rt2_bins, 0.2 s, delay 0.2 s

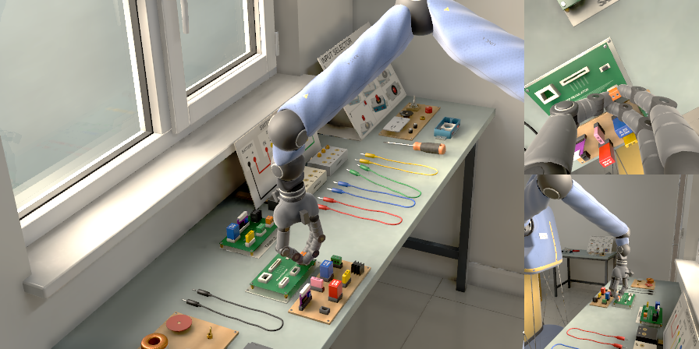R 739 -186 47, -5 -12 -99, -53 -84 12, 0, tips 0 -10 175, 15 18 178, -15 0 173. Camera 14 1255 1110, 44 -77 -46, -88 -47 -6

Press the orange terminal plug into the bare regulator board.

0 128 128 130 128 128 128 255 128 127 129 128 128 128 128 128 128
